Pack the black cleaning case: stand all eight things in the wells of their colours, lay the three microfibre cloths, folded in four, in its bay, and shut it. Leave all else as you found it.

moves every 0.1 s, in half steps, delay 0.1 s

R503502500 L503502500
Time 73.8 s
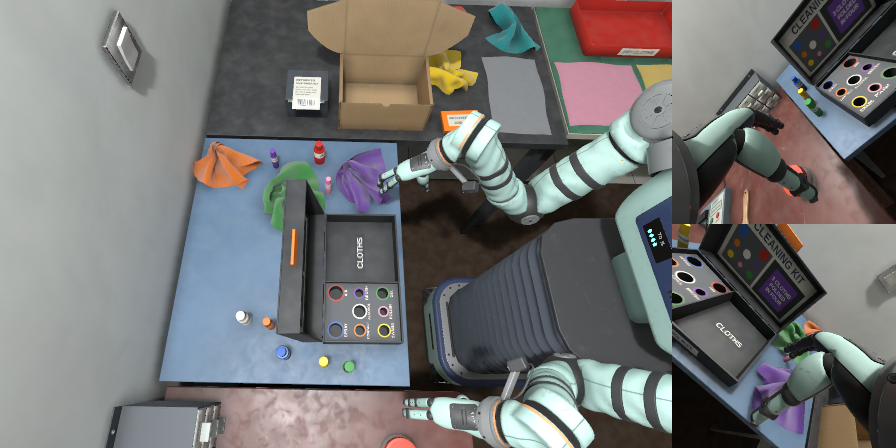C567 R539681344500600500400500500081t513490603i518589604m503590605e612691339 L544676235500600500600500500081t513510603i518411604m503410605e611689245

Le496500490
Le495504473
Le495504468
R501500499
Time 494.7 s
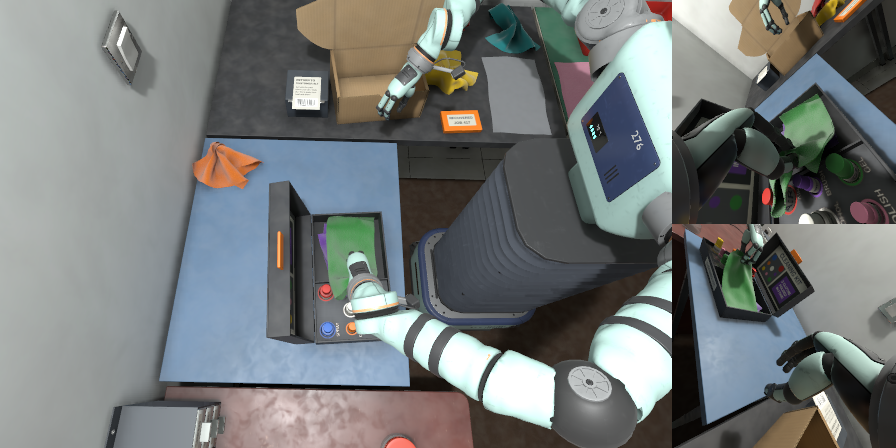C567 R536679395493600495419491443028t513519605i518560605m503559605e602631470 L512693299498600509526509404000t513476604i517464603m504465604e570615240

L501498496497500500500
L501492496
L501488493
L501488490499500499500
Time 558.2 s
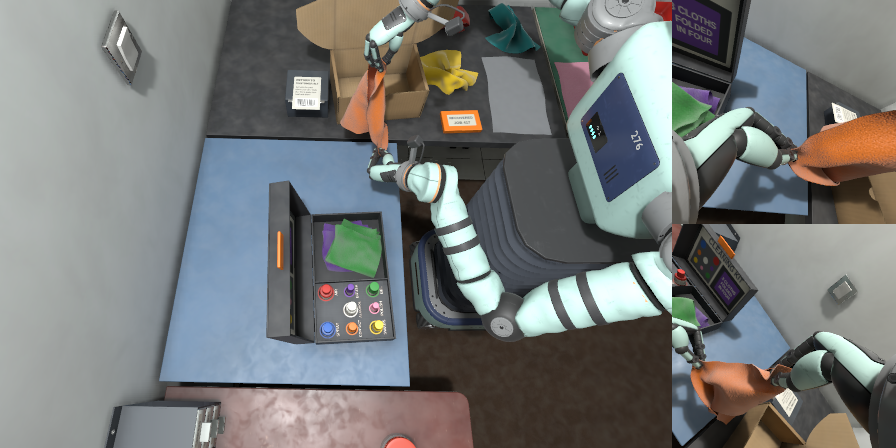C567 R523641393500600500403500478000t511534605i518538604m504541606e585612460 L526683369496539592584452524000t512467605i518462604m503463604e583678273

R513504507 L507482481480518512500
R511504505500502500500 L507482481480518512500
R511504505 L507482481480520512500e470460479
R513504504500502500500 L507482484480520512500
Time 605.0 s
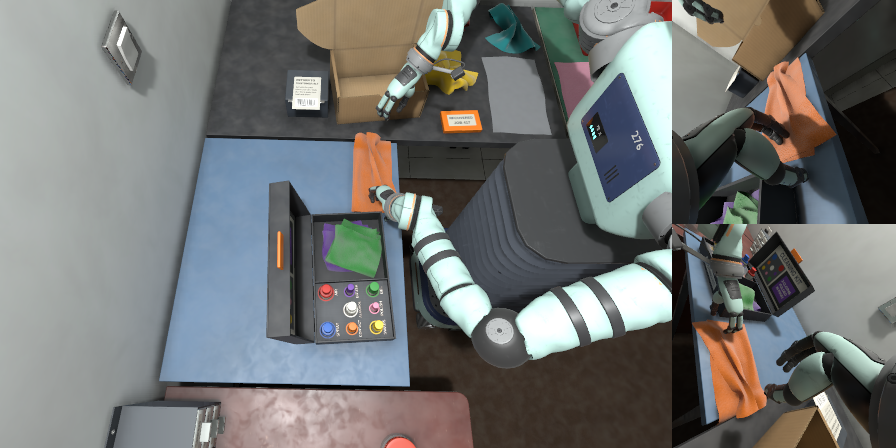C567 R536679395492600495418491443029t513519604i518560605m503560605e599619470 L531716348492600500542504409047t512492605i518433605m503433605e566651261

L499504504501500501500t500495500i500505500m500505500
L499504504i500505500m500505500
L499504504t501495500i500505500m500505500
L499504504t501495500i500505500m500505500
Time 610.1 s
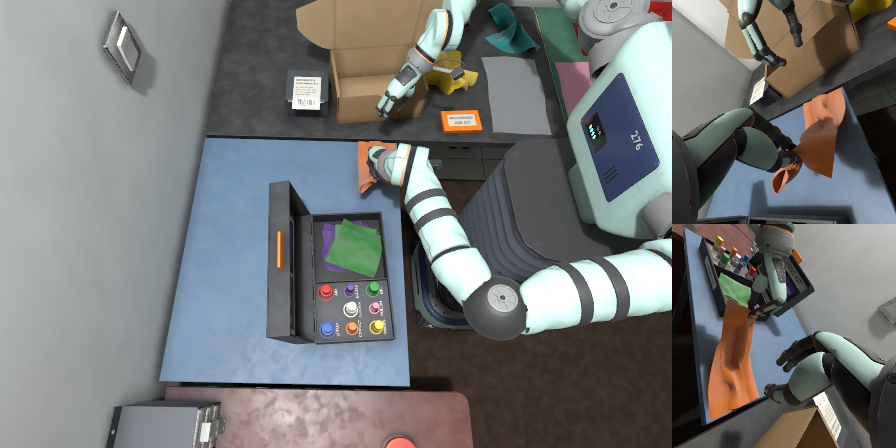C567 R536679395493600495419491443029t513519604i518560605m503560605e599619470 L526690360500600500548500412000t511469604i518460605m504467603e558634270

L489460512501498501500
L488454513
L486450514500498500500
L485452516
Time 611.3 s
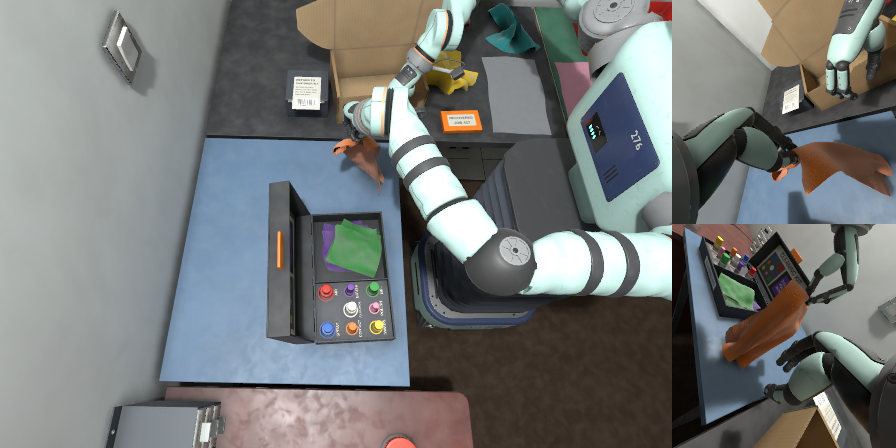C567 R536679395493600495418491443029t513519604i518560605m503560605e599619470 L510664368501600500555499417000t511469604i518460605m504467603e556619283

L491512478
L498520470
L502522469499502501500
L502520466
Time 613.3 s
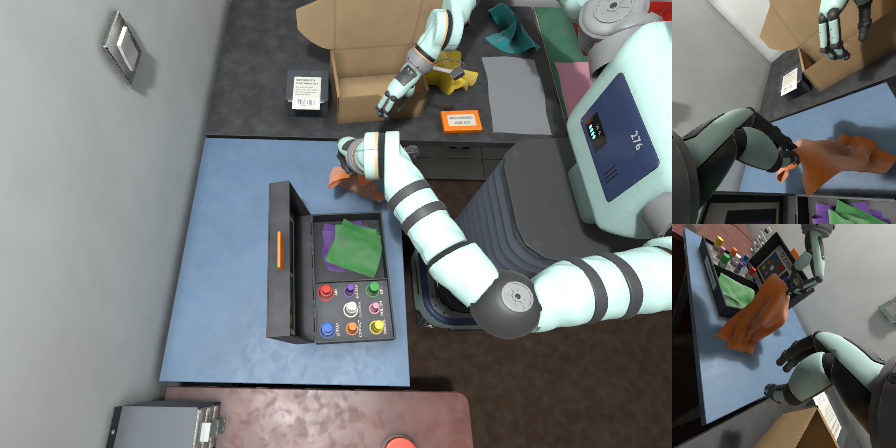C567 R536679395493600495419491443029t513519604i518560605m503560605e599619470 L508672352500600500554500416000t511469604i518460605m504467603e558625269

L504520479504502501500
L504526476506504503500
L502528472506504503500
L504528470504504501500
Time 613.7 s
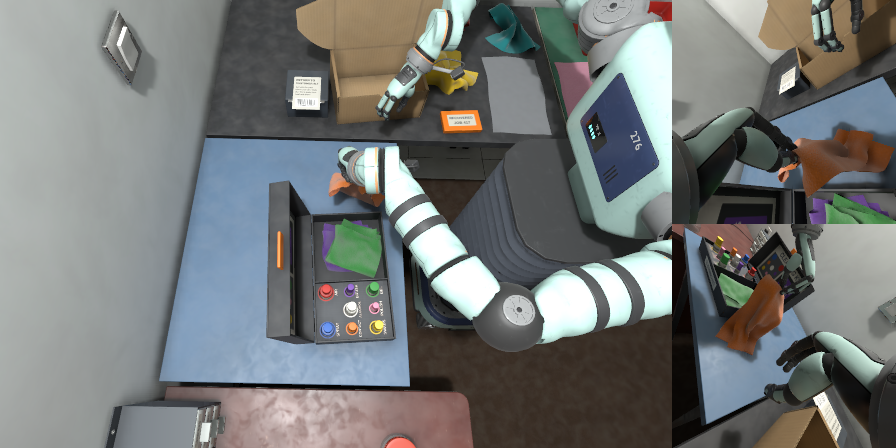C567 R536679395493600495419491443029t513519604i518560605m503560605e599619470 L508676349499600502553502415000t511469604i518460605m504467603e559628264

L504528470504502501500
L504528470504502504500
L505528472504504504500
L505528472506504503500
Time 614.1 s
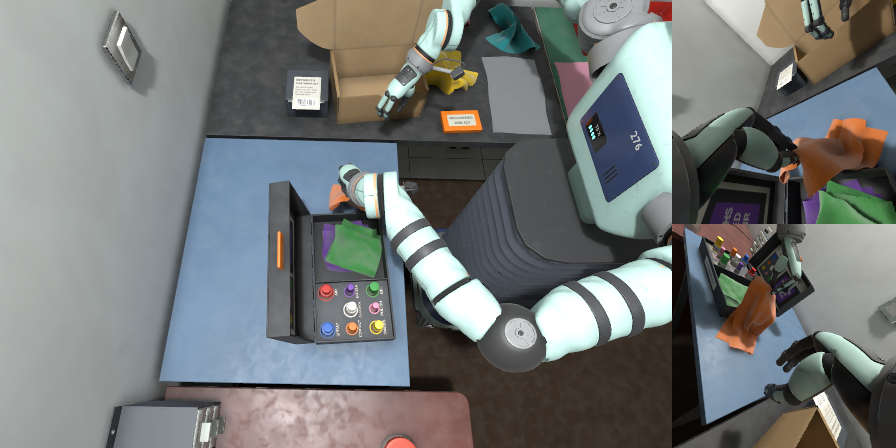C567 R536679395493600495419491443029t513519604i518560605m503560605e599619470 L509683342496600506551507414000t511469604i518460605m504467603e561633258

L502528472506504503500
L502526472506504503500
L504524473506504503500
L504524473506504503500
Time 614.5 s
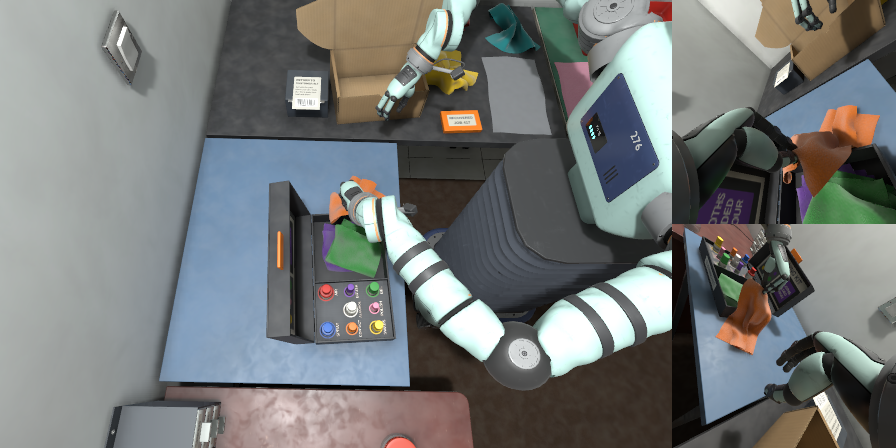C567 R536679395493600495419491443029t513519604i518560605m503560605e599619470 L509688336494599510548512413000t511469604i518460605m504467603e565638253

L504524473506502503500
L502520472504502501500
L504514470503502503500
L502510469
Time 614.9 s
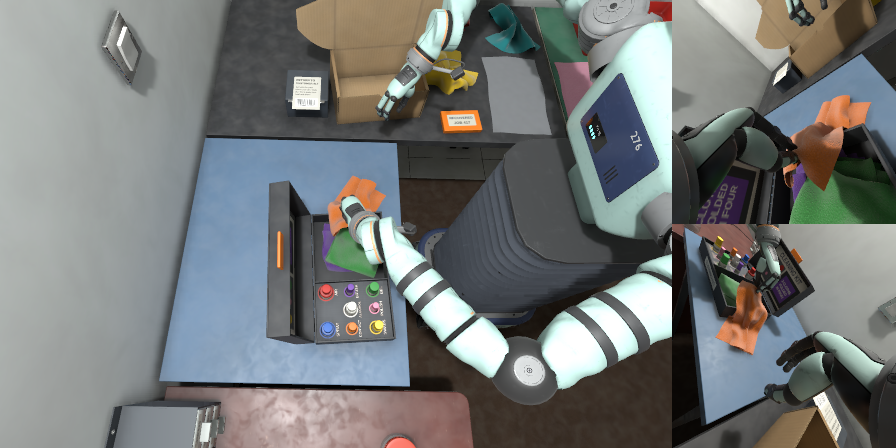C567 R536679395493600495419491443029t513519604i518560605m503560605e599619470 L509693330493599514546516413000t511469604i518460605m504467603e568642248

L502506469
L502502469
L504502470
L502504469
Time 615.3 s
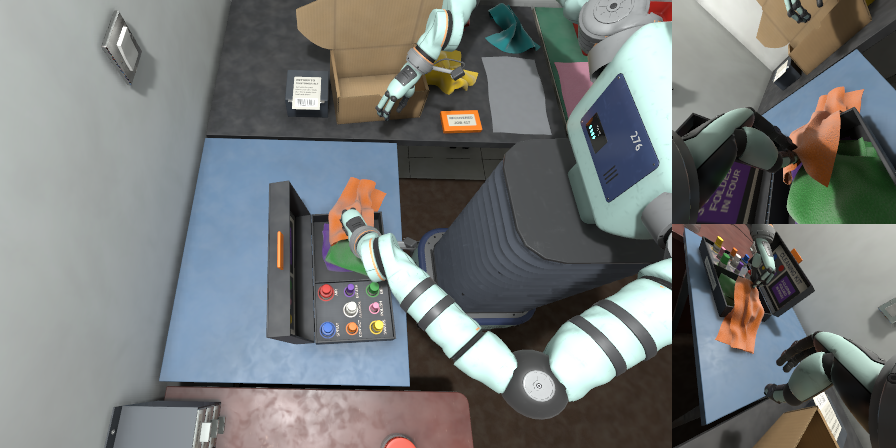C567 R536679395493600495419491443029t513519604i518560605m503560605e599619470 L509694324492599515545517412000t511469604i518460605m504467603e571643244

L502502469
L502502469
L502504469
L502502469
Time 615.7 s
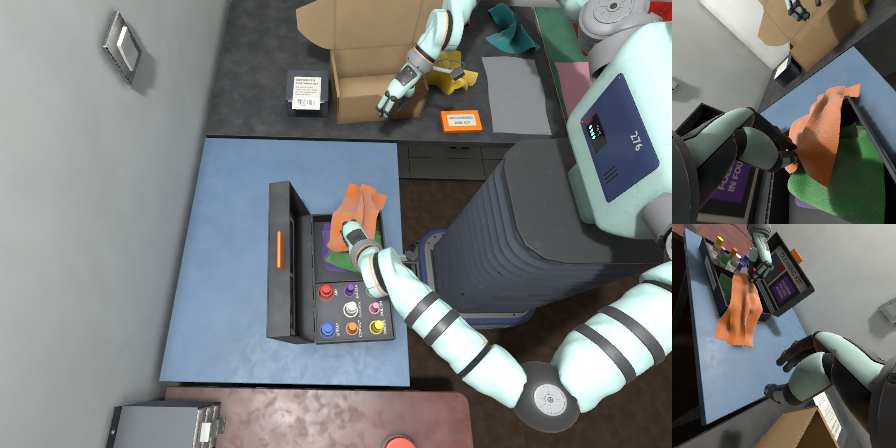C567 R536679395493600495419491443029t513519604i518560605m503560605e599619470 L509695318492599515545517413000t511469604i518460605m504467603e574643240

L502502469
L502502469
L501500470
L502498472
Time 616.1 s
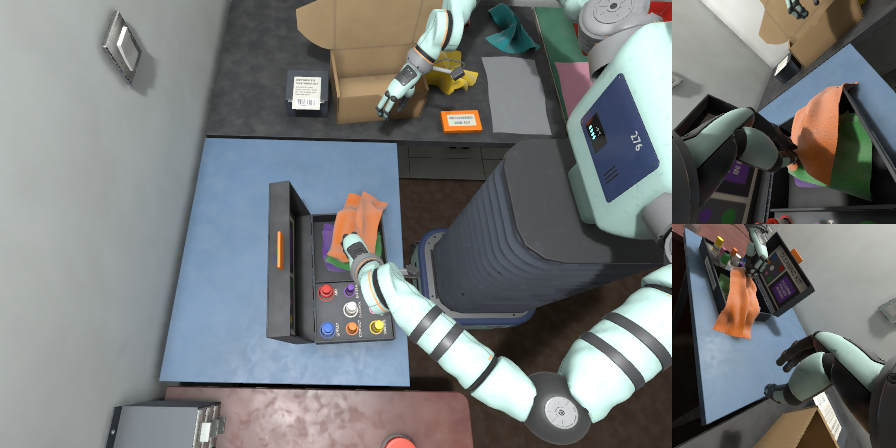C567 R536679395493600495419491443029t513519604i518560605m503560605e599619470 L510695310492599515545517412000t511469604i518460605m504467603e577643236

L504496473
L502494474
L502492477
L502492477
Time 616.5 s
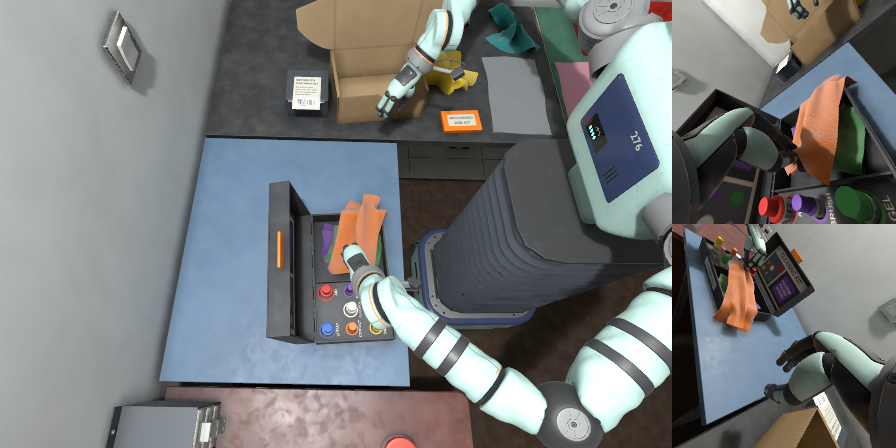C567 R536679395493600495419491443029t513519604i518560605m503560605e599619470 L510694304492599515545517412000t511469604i518460605m504467603e579643233

L502494480
L503498489
L501498493
hold
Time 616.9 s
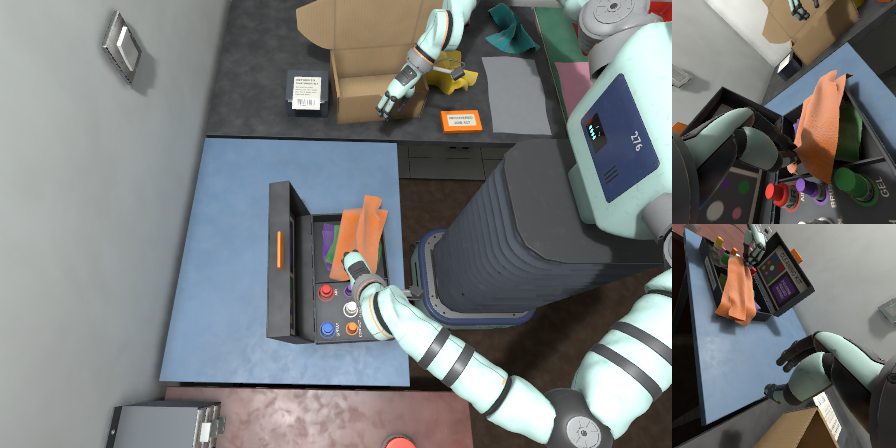C567 R536679395493600495418491443029t513519604i518560605m503560605e599619470 L510692300492599515545517412000t511469604i518460605m504467603e581642231

hold
L503502500
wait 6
L502496504
L502490510
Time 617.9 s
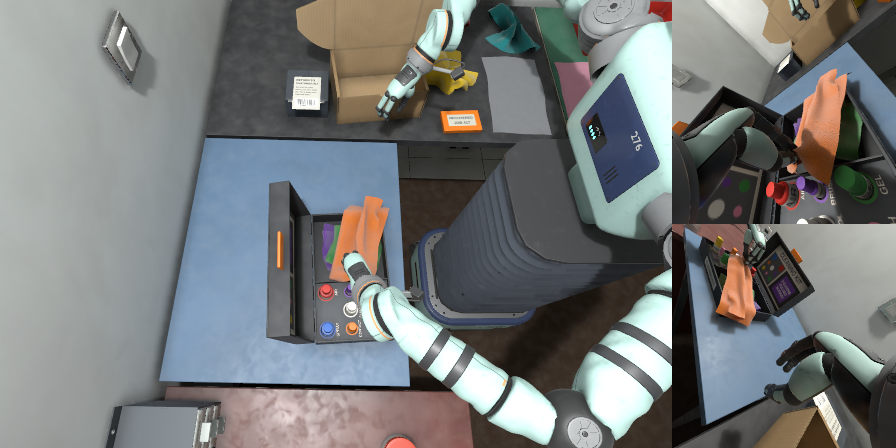C567 R536679395493600495418491443029t513519604i518560605m503560605e599619470 L510692300492599515545517412000t511469604i518460605m504467603e581642231

L500482517497500497500e486480509
L498472523496498496500e479470513
L496464530494498497500
L498460534494498497500
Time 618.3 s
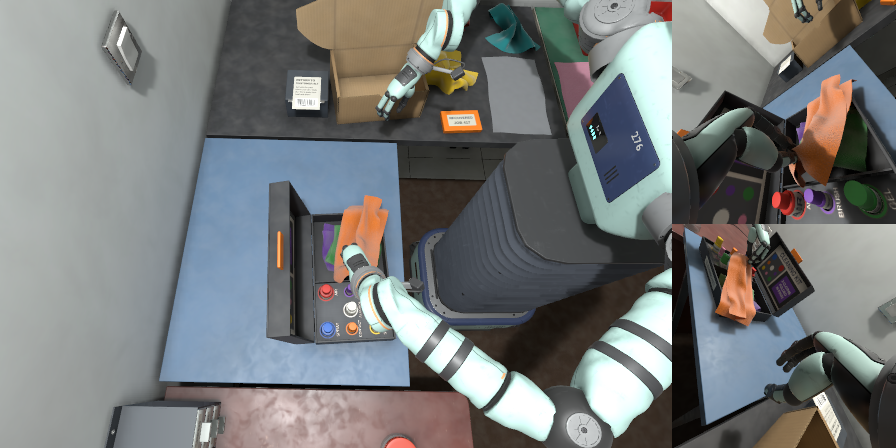C567 R536679395493600495418491443029t513519604i518560605m503560605e599619470 L509688303494599513546515413000t511469604i518460605m504467603e578638232

L498458537494498497500
L497462538494498497500
L495464540496496499500
L498466542496496499500
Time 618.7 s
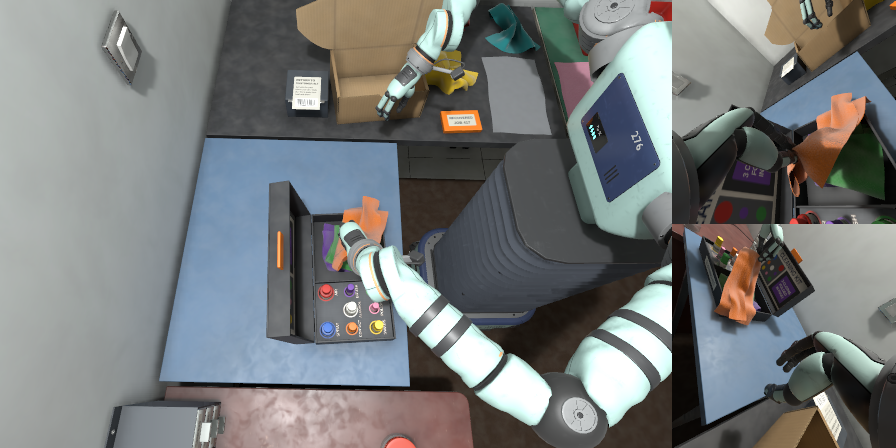C567 R536679395493600495418491443029t513519604i518560605m503560605e599619470 L508680310495599509547510413000t511469604i518460605m504467603e573631237

L498470545494498497500
L497474547494498497500
L498474548496496499500
L500476550497496497500
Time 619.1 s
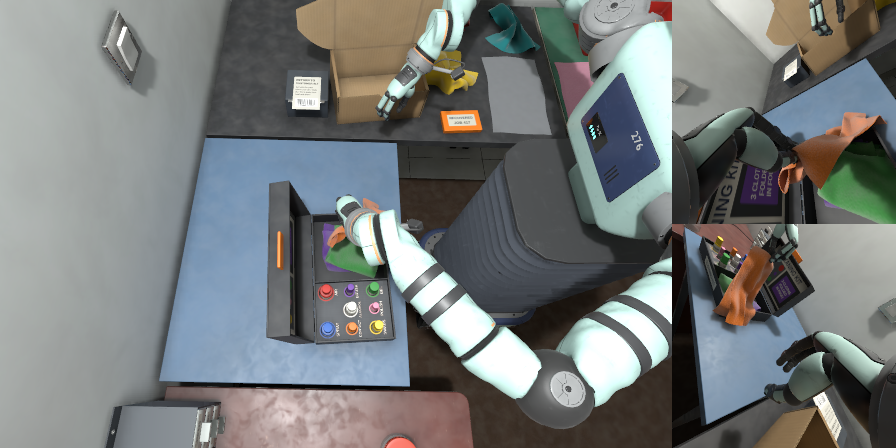C567 R536679395493600495418491443029t513519604i518560605m503560605e599619470 L507672321497600504550505414000t511469604i518460605m504467603e567626244

L500478550497496497500
L500478550496496499500
L501478551496496499500
L501480551
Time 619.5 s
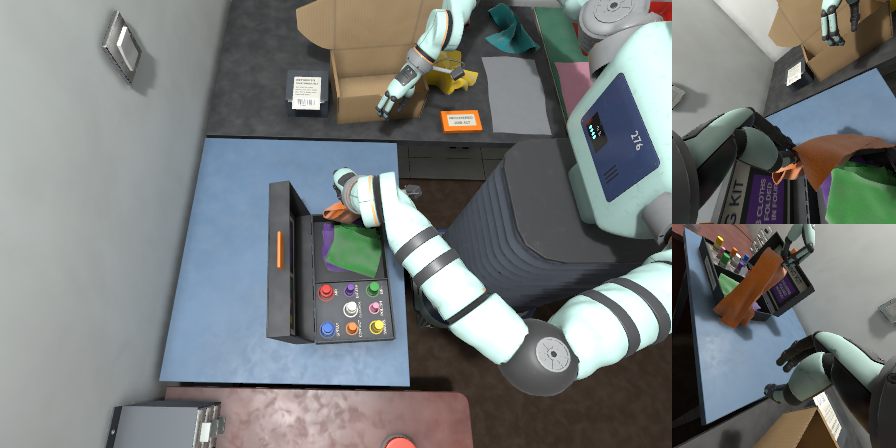C567 R536679395493600495418491443029t513519604i518560605m503560605e599619470 L506667332500600501553501415000t511469604i518460605m504467603e562622254

L501482551500496500500
L501484551500496500500
L501486548499496501500e488480547
L502486547500496503500
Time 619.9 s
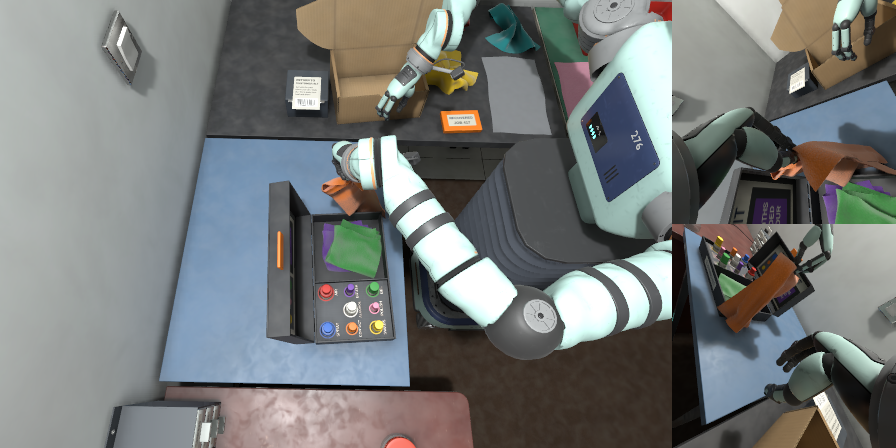C567 R536679395493600495418491443029t513519604i518560605m503560605e599619470 L506662344501600500555500416000t511469604i518460605m504467603e559619264

L504484545501496501500
L504484540500496500500
L504482534500496500500
L505482530501496501500
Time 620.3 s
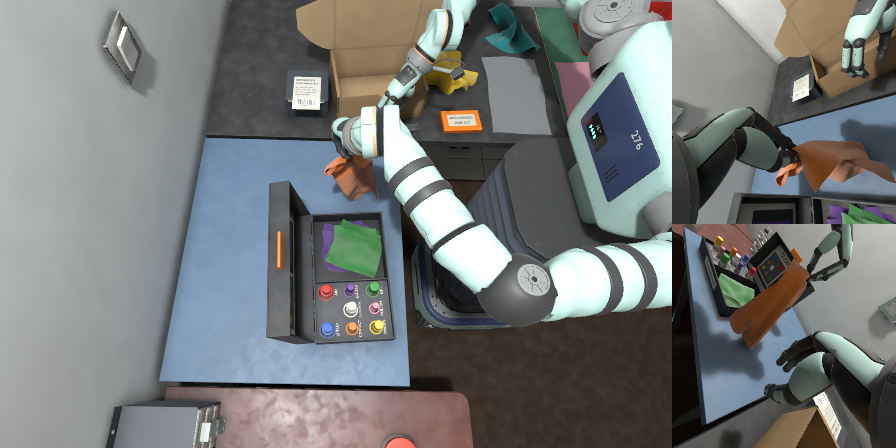C567 R536679395493600495418491443029t513519604i518560605m503560605e599619470 L505659355500600499558499418000t511469604i518460605m504467603e557615273

L506482522501496501500
L506486517
L505490513500498500500
L503494506
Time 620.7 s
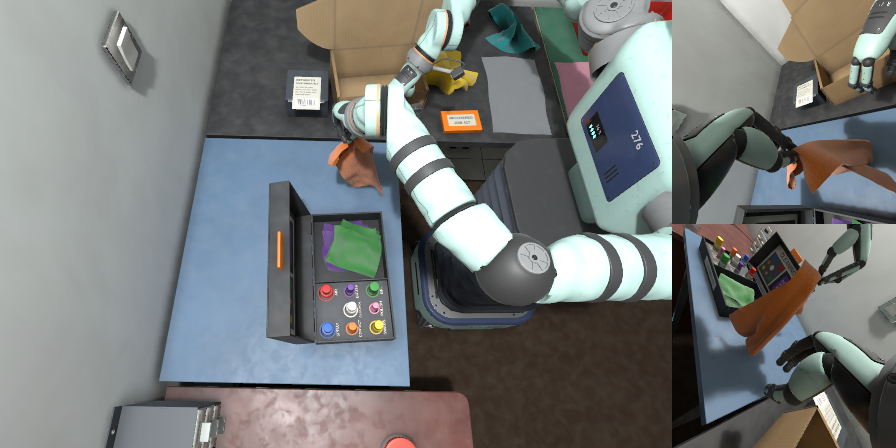C567 R536679395493600495418491443029t513519604i518560605m503560605e599619470 L506655360500600500560500420000t511469604i518460605m504467603e556612278

L501498501
hold
hold
hold
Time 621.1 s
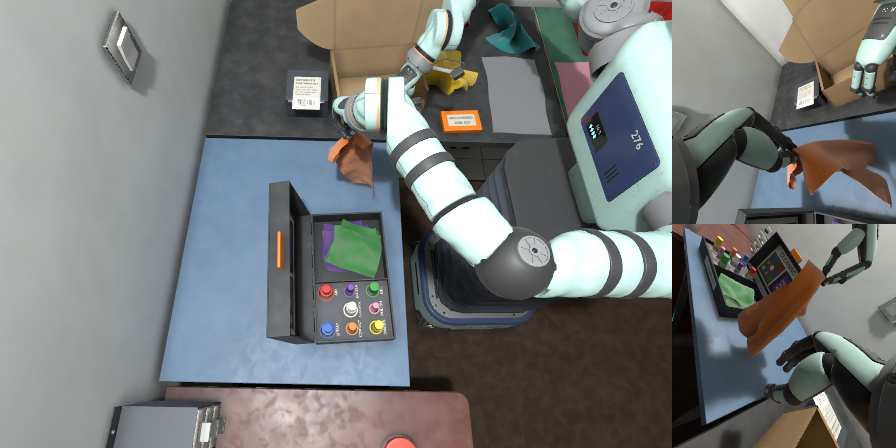C567 R536679395493600495418491443029t513519604i518560605m503560605e599619470 L506654362500600500560499420000t511469604i518460605m504467603e556612279

hold
L504502496
hold
hold
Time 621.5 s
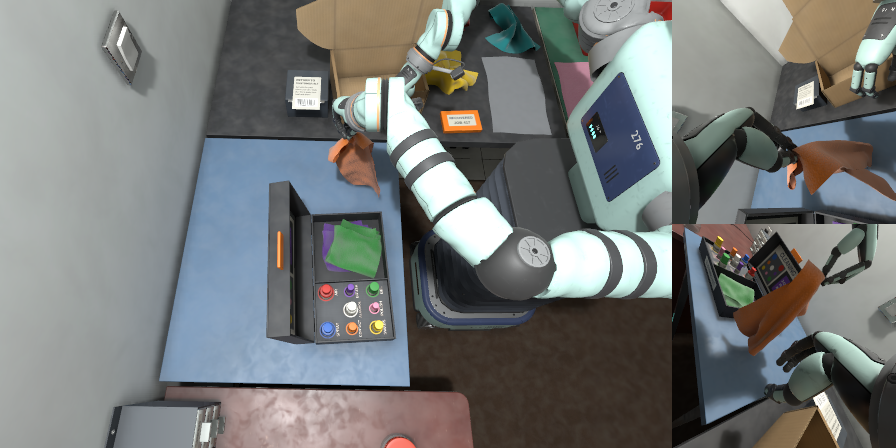C567 R536679395493600495419491443029t513519604i518560605m503560605e599619470 L506654362500600500560500420000t511469604i518460605m504467603e556612279

L503500497
hold
hold
hold
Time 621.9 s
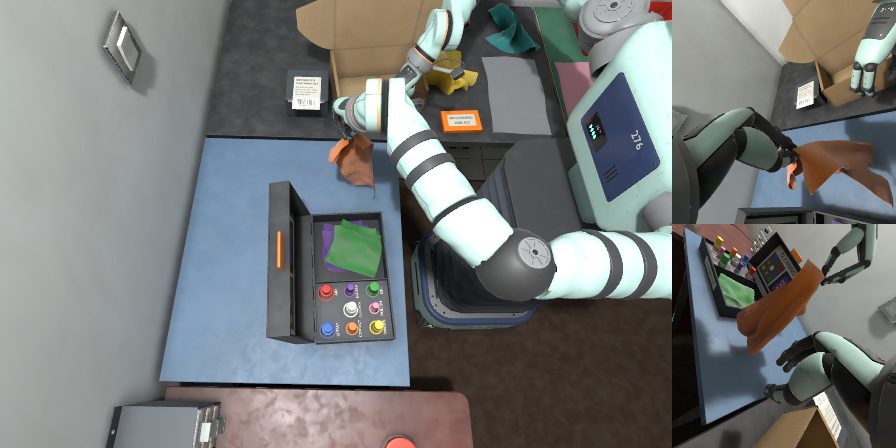C567 R536679395493600495418491443029t513519604i518560605m503560605e599619470 L506654362500600500560500420000t511469604i518460605m504467603e556612279

hold
hold
hold
hold
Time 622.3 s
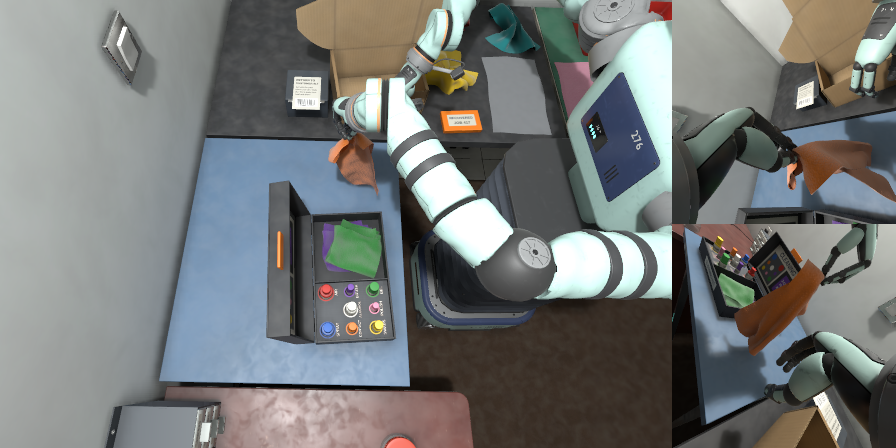C567 R536679395493600495418491443029t513519604i518560605m503560605e599619470 L506654362500600500560500420000t511469604i518460605m504467603e556612279

hold
hold
hold
hold
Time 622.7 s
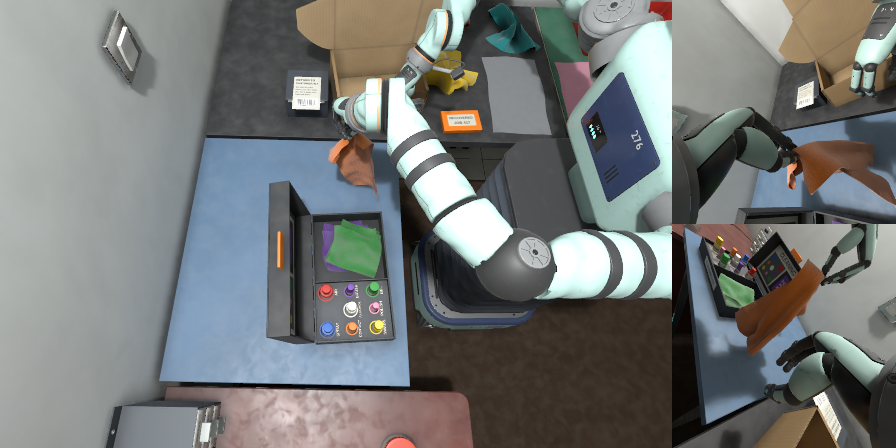C567 R536679395493600495418491443029t513519604i518560605m503560605e599619470 L506654362500600500560500420000t511469604i518460605m504467603e556612279

hold
hold
hold
hold
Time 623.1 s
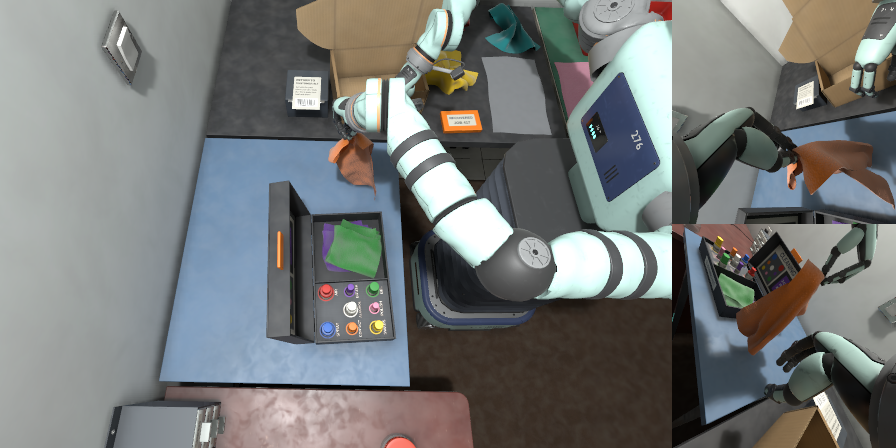C567 R536679395493600495418491443029t513519604i518560605m503560605e599619470 L506654362500600500560500420000t511469604i518460605m504467603e556612279

hold
hold
hold
L501500501501498501500
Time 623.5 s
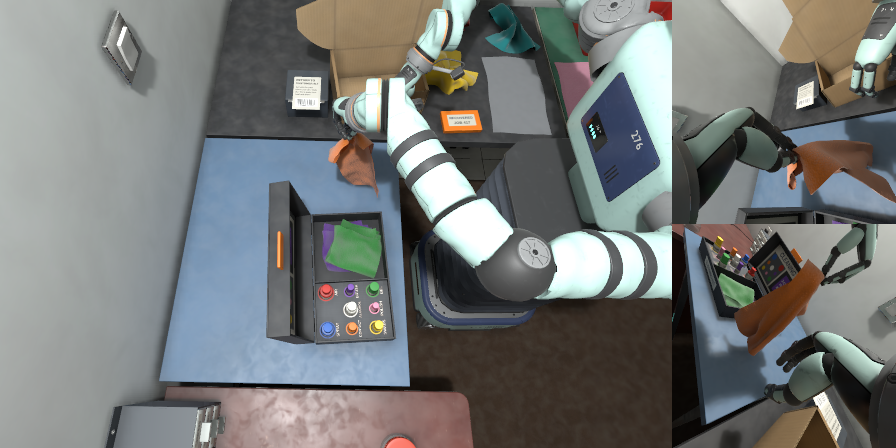C567 R536679395493600495418491443029t513519604i518560605m503560605e599619470 L506654362500600500560500420000t511469604i518460605m504467603e556612279

L500502506
L496502513503496503500
L493500519504492504500
L491502524504490504500
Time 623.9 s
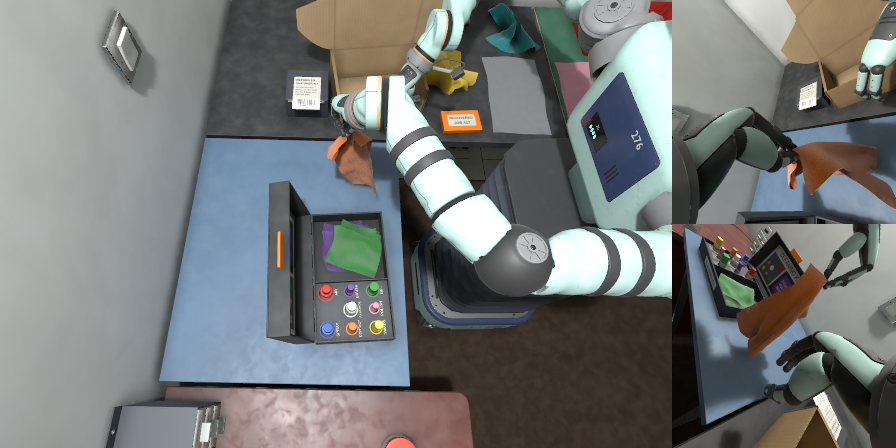C567 R536679395493600495418491443029t513519604i518560605m503560605e599619470 L505654364499600501562502422000t511469604i518460605m504467603e556612280

L489502529506490506500
L489502529506490506500
L489502529506490506500
L489502529506490506500
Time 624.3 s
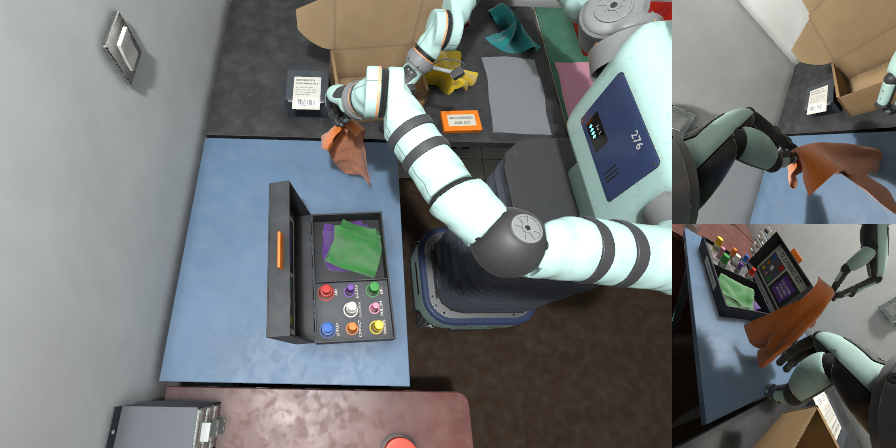C567 R536679395493600495418491443029t513519604i518560605m503560605e599619470 L502654371496600505568506427000t511469604i518460605m504466603e556612286

L492504526506490506500
L492508520506492506500
L495510514506494506500
L497512506
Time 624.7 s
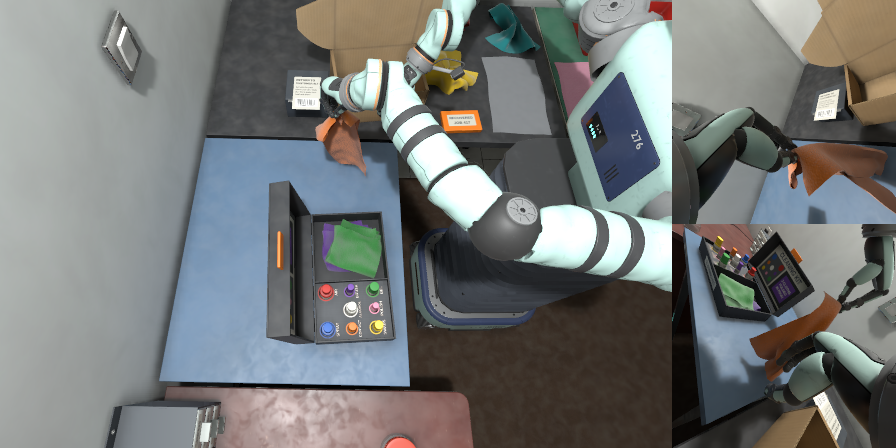C567 R536679395493600495418491443029t513519604i518560605m503560605e599619470 L499656377492599508572512432000t511469604i518460605m504466603e557614292

L499516499501496501500
L501522493
L503524489
L503524486
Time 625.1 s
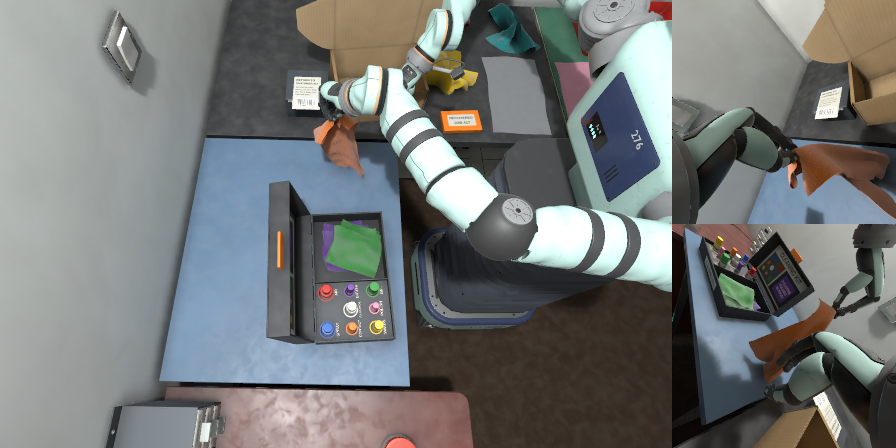C567 R536679395493600495419491443029t513519604i518560605m503560605e599619470 L498660377490599509574513434000t511469604i518460605m504466603e557616293

L503524486501500501500e498504490
L502524483
L502522480500502500500
L504522479
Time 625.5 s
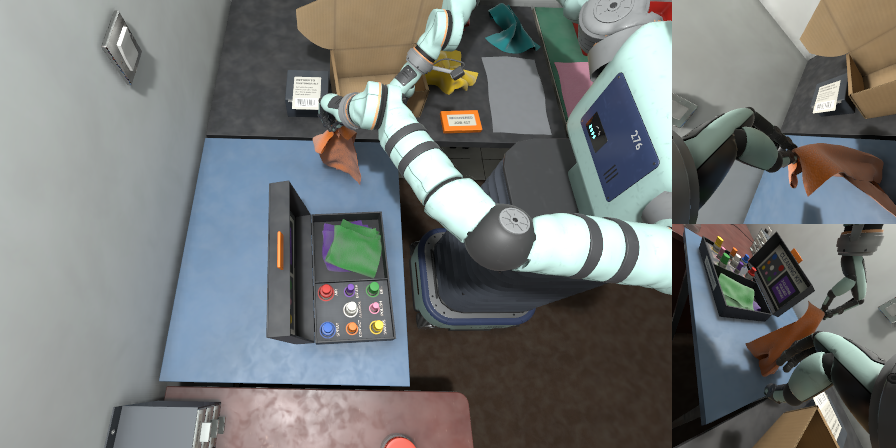C567 R536679395493600495419491443029t513519604i518560605m503560605e599619470 L498665374490599509574514434000t511469604i518460605m504466603e556617290

L504522479500502500500
L505524477500504500500
L504524476
L504522476500502500500
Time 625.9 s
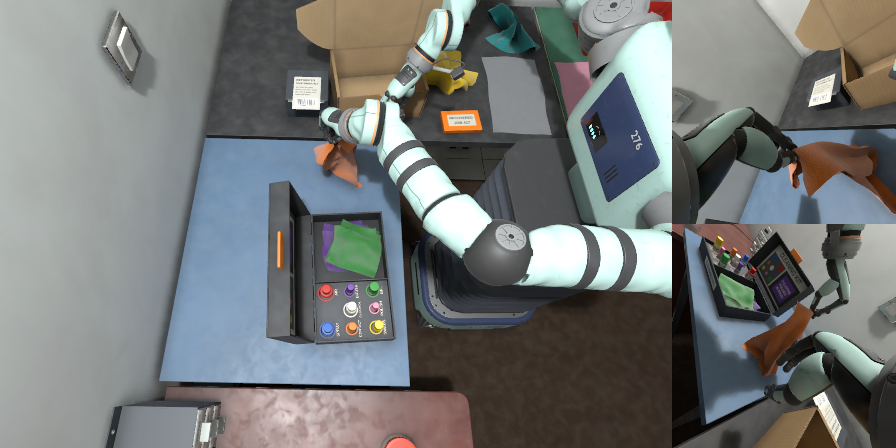C567 R536679395493600495419491443029t513519604i518560605m503560605e599619470 L499670369490599510572514432000t511469604i518460605m504466603e556620286

L505522474500504500500
L504522476500504500500
L504522476500502500500
L505522477500504500500
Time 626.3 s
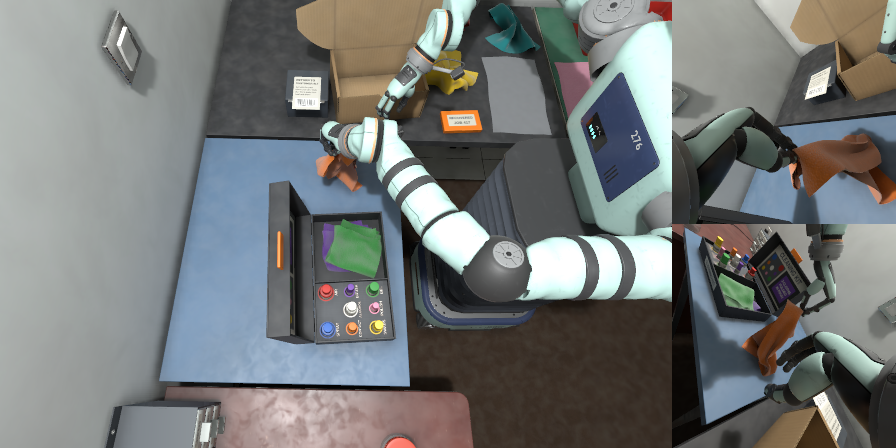C567 R536679395493600495419491443029t513519604i518560605m503560605e599619470 L499674365490599510571514431000t511469604i518460605m504466603e556623281

L505522474500504500500
L505520474500504500500
L505518474500504500500
L506518473501504501500
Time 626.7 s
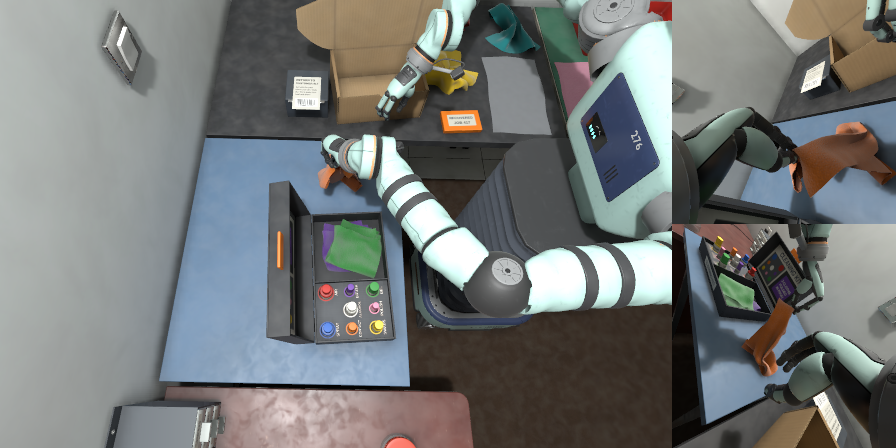C567 R536679395493600495419491443029t513519604i518560605m503560605e599619470 L499679359490599510568514428000t511469604i518460605m504466603e557626276

L506518473501506501500
L505518472501506501500
L506518473501506501500
L506518470501506501500
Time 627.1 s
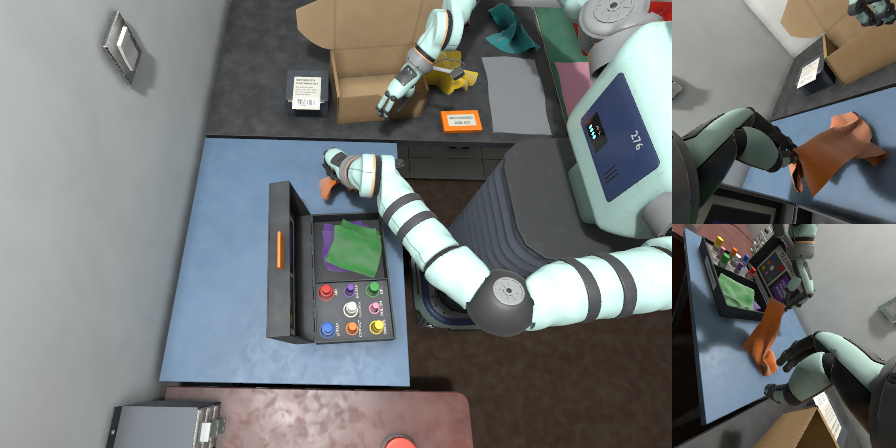C567 R536679395493600495419491443029t513519604i518560605m503560605e599619470 L500683353490599512565516426000t511469604i518460605m504466603e558629270

L506518473503506500500
L505514474
L507512479500504500500
L504510484
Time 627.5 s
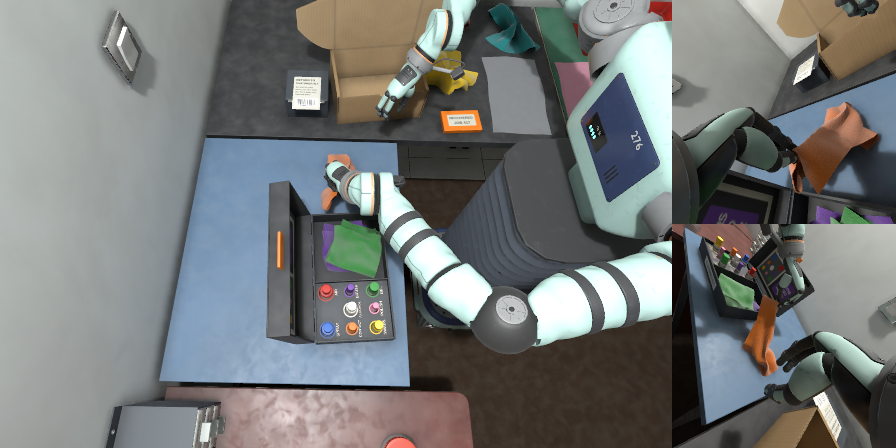C567 R536679395493600495419491443029t513519604i518560605m503560605e599619470 L501686348490599513562517424000t511469604i518460605m504466603e559631265

L504506490500502500500
hold
hold
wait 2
L503498500
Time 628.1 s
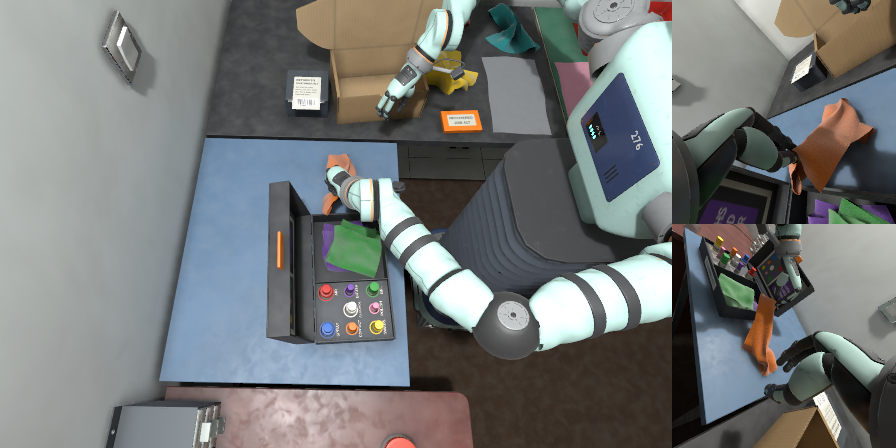C567 R536679395493600495418491443029t513519604i518560605m503560605e599619470 L501687346490599513561517423000t511469604i518460605m504466603e560632263

L503494503
L502488507500498500500
L499482510499496499500
L499474513497496497500
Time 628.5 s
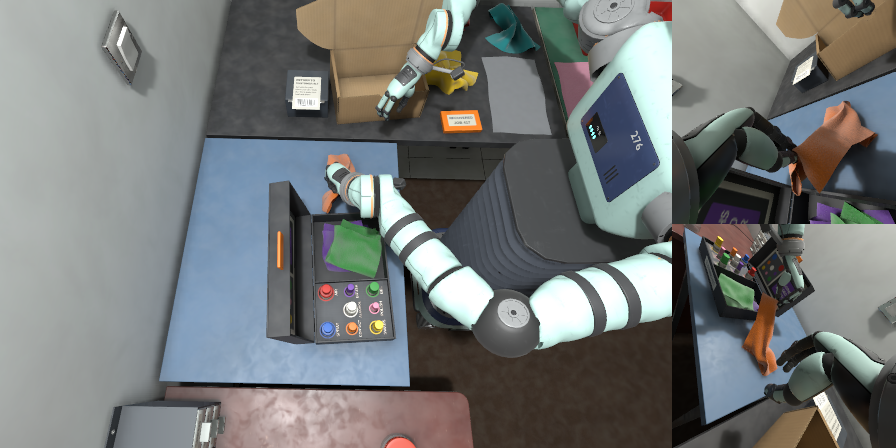C567 R536679395493600495419491443029t513519604i518560605m503560605e599619470 L501685348490599513562516423000t511469604i518460605m504466603e559631264

L500470517497494497500
L499470518496494499500
L498470517496494499500
L499468516497494497500
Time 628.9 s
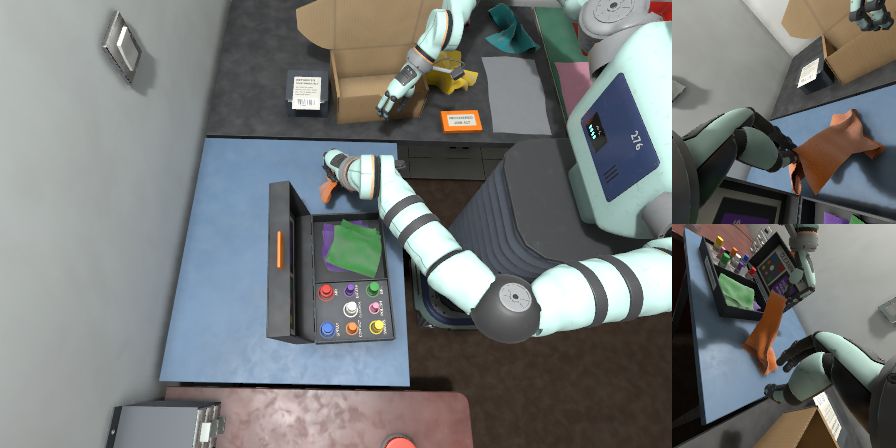C567 R536679395493600495418491443029t513519604i518560605m503560605e599619470 L500678352491599510565513425000t511469604i518460605m504466603e558626268

L499468516497494497500e495470523
L499470516497496497500e495472526
L500472514497496497500
L500472511499494499500
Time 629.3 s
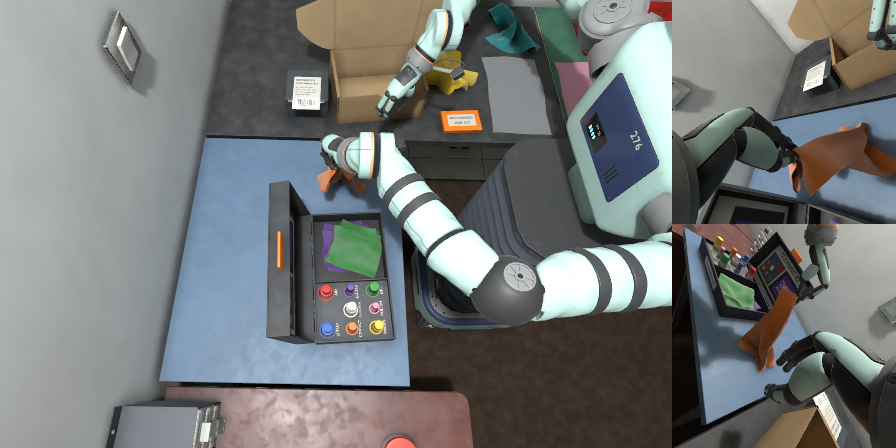C567 R536679395493600495419491443029t513519604i518560605m503560605e599619470 L499672355494600507568510427000t511469604i518460605m504466603e557620273

L502474507499494499500
L500476506499496499500
L500478506499496499500
L502476504499496499500
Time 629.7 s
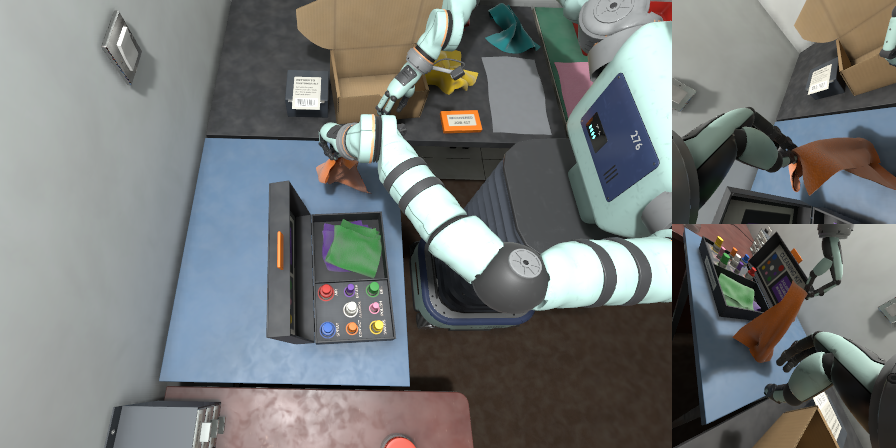C567 R536679395493600495418491443029t513519604i518560605m503560605e599619470 L499666358495600505571507430000t511469604i518460605m504466603e556616276

L503478503499496499500
L501480501499496499500
L501484501499496499500
L501490501
